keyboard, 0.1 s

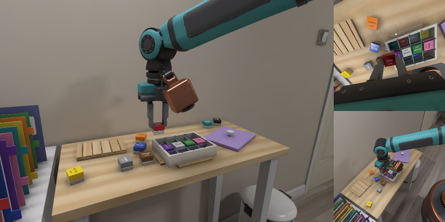R -25 188 546, -1 100 -1, 94 1 33, 32. Camera 294, 0 27 96, 100 -1 0

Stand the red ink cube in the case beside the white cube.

> d8 f6 w7 x10
